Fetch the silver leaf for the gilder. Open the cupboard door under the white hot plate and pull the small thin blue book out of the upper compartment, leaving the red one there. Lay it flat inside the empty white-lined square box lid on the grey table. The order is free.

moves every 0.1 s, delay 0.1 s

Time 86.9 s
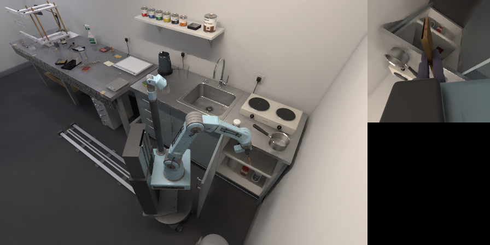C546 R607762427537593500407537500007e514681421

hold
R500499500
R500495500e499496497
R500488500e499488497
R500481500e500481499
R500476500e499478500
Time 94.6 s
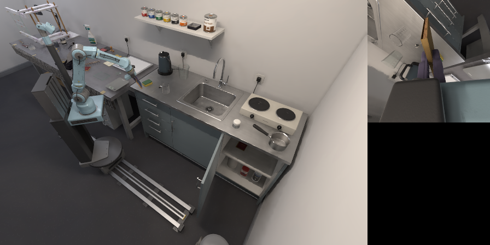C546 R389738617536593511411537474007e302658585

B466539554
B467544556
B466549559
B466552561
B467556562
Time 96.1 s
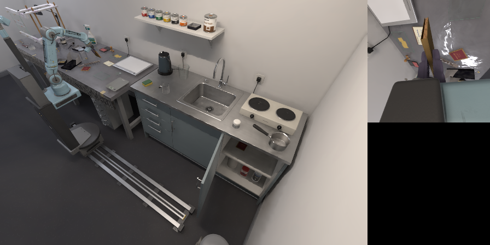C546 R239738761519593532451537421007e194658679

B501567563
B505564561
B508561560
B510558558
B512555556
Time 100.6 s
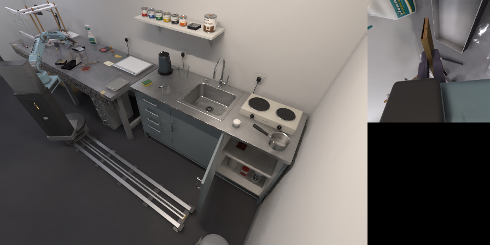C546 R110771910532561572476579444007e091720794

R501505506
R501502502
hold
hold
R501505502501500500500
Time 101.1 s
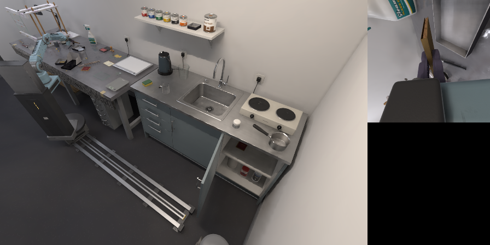C546 R111773912532560573476580445007e091724795

R502510505
R504518508502500500500
R505522510
R504522510502499499500
R504521508502499499500
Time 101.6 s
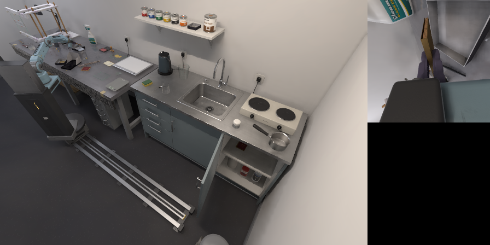C546 R113782916532558575476581447007e093736798

R503517506
R502515504
R501512503
R501510502
R501506501
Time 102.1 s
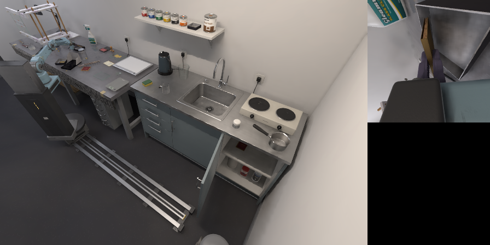C546 R114791918532557575477582447007e096746800

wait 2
R500500500
hold
R500502500
R500503501
R500504501
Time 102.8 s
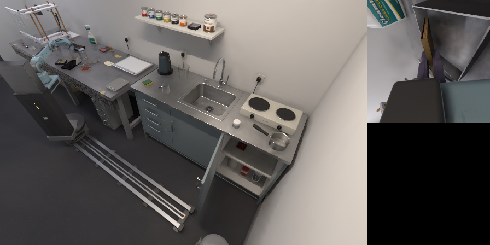C546 R114791918532557575477582448007e096748800

R501505500
R501505500
R500500500
hold
hold
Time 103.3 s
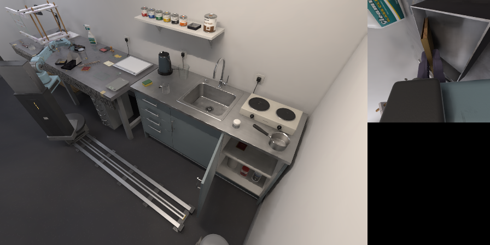C546 R114792919532557575477582448007e096748800

hold
hold
hold
R500500500500500500519
hold
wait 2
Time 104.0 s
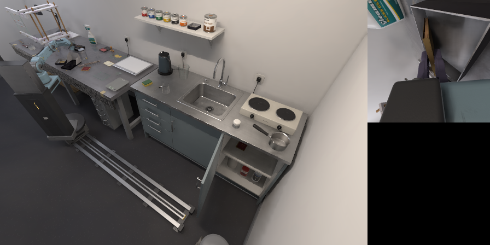C546 R114792918532557575477582448021e096748800

hold
hold
R500500499500501500507
R499498498
R498497496
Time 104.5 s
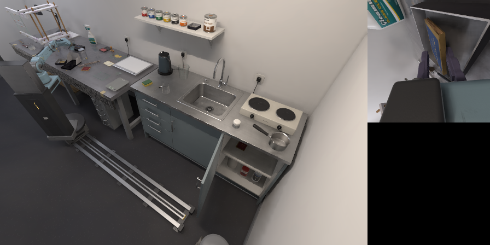C546 R114792918533557575477582448033e095747800

R498497495
R497496495
R497496495
R498496495
R498497495
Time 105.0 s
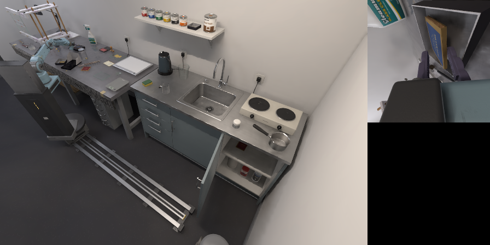C546 R113790915533557575476582448033e091739799

R498497496
hold
hold
R500499499
R498496496
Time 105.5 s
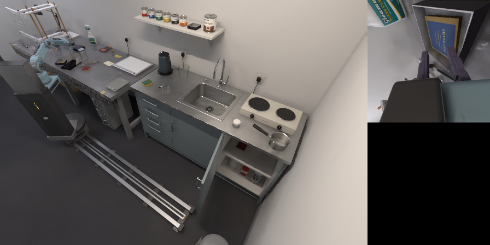C546 R112789914533557575476582448033e090736798

R495492492
R493488487499499500500
R492483483498499500539
R492477482495500501500
R492472482492500503500
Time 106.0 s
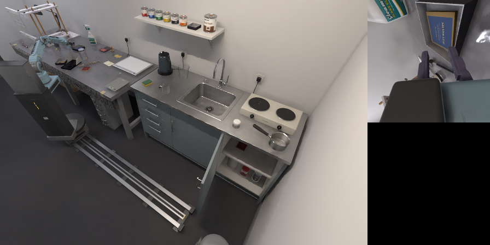C546 R108781907532560573477580445046e085722793

R493468483488500505500
R494465485485501507500
R494464487484501507500
R495465487485500507500
R495469488486500507500
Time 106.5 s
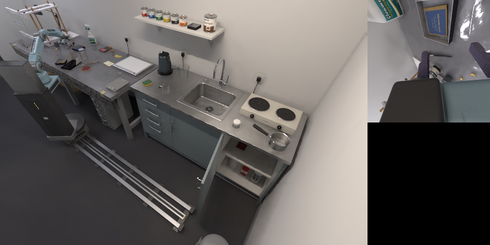C546 R105763898525580555469560427072e094709790

R496474490488500505500
R497482493491500504500
R498487495494500503500
R500494498
hold
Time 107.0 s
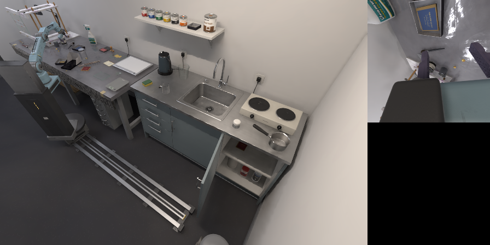C546 R103753894519588543465547419072e096712791

hold
R500500500
hold
hold
hold
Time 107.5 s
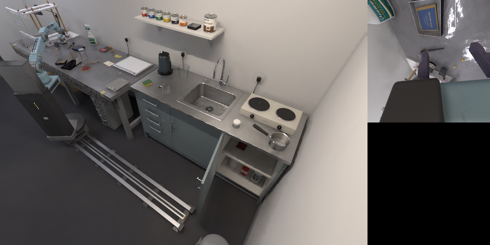C546 R103753894519588543465547419072e096712791

hold
hold
hold
hold
hold
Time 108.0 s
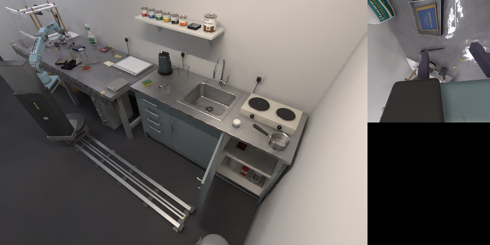C546 R103753894519588543465547419072e096712791

done
